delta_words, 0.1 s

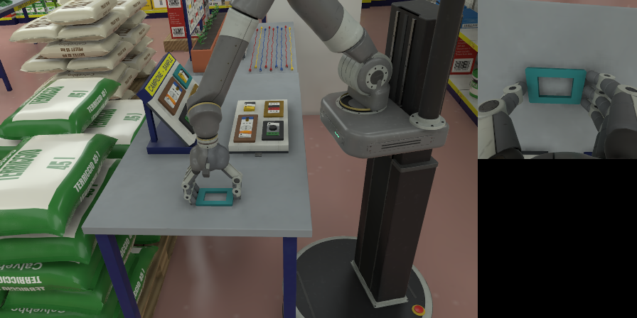R -127 751 969, -1 100 0, -100 -1 9, 108, tips 0 -70 176, 30 61 177, 0 62 178, -30 61 178. Base. Camera 773, -4 55 84, 100 7 0

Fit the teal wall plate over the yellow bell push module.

R right 1 down 2 tipaway 0 close 16t500512501i500496501m500494501r500497501 B500500500
